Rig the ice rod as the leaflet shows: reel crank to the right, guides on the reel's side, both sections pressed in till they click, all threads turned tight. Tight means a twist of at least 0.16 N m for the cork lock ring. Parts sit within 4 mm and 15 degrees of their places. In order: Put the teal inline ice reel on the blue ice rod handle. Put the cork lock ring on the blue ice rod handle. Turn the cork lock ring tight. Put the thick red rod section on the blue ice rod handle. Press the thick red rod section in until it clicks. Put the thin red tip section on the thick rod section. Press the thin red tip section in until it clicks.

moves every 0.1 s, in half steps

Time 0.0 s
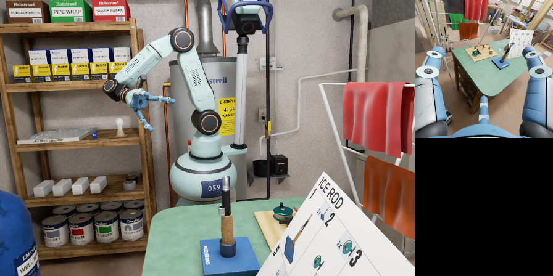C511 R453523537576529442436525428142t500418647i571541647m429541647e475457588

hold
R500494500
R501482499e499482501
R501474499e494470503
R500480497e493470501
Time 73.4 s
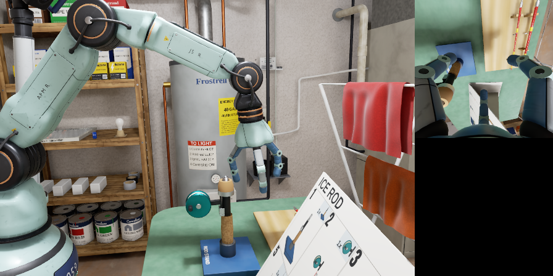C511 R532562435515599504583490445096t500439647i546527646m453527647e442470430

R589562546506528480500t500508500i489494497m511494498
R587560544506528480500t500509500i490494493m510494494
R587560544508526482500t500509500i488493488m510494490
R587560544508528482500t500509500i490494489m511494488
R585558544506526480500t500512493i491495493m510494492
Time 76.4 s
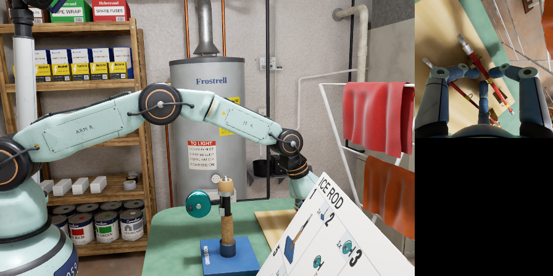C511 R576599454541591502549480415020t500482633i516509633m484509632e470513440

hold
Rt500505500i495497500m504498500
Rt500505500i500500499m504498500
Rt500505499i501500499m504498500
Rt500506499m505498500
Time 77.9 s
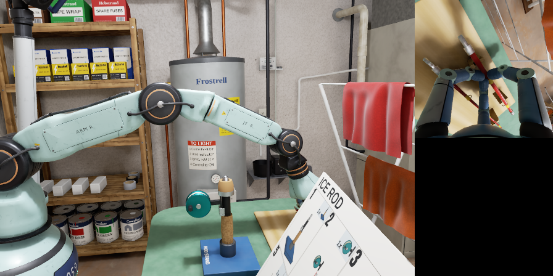C511 R576599455541591502549480415003t500493632i513508632m494503632e470513441

R500482500
R501462501
R500444500499500501500
R487428495491502502500
R471426489481504504500
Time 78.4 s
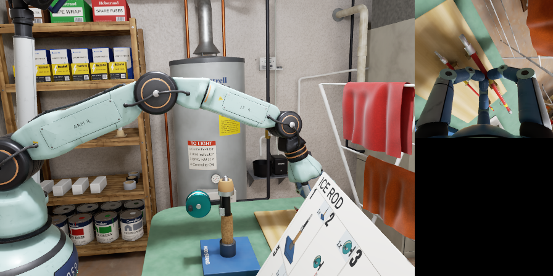C511 R574585454540592497548476416003t500493632i512508632m494503632e468506441

R448424480466506504500i490493492m509495492
R428430472453508508500t500508494i489492491m511494491
R418428467446510509500t500509493i487492490m512494490
R415428464442512510500m512493489
R416430466442512510500
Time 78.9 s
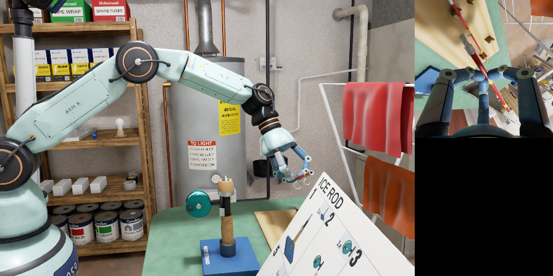C511 R553565444532583454545444430002t500493632i512508632m494503632e456488447

R418432464443512509500t500509493i487491490
R418432464443512509500
R416432466442512510500
R415434464442512510500
R415434464442514510500
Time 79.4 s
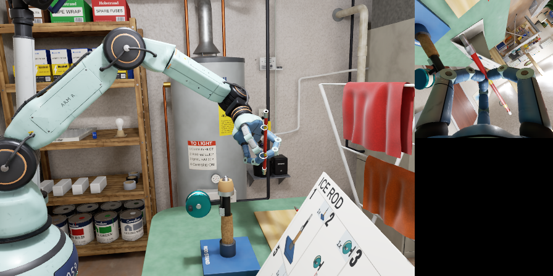C511 R530546433519550416545419462002t500493632i512508632m494503632e447479453

R415432461442514510500
R417434463442512510500
R421442464445512508500
R430456469452510507500
R453484478467508506500
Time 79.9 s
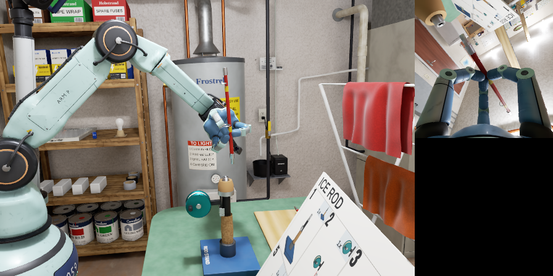C511 R509530423509507401549413499002t500493632i512508632m494503632e442475453

R471510486479506503500
R487524495t500508494i489493492m510495491
R497526500t500506495i491494494m509496493
R499520499499502501500
R499512499
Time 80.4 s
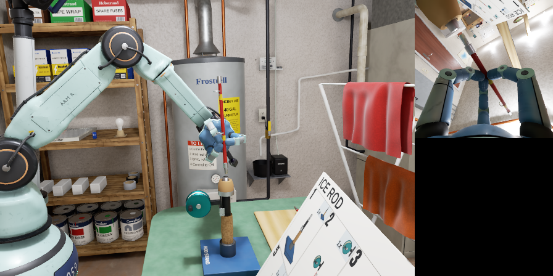C511 R506535422506500400550414503003t500493632i512508632m494503632e445478455

R500504500
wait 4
R501500499
R501502499500500503500
R501502499500500506500
R501504499498500507500
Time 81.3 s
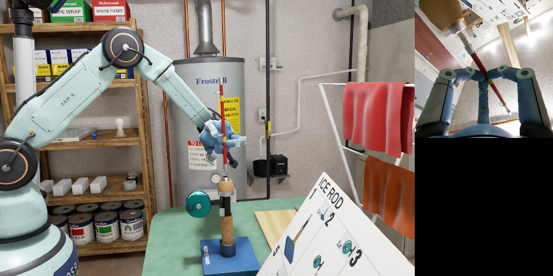C511 R506536421506500400552415503003t500493632i512508632m494503632e446478455

R501506499
R501508499
R500510500
R500512500
R500512500
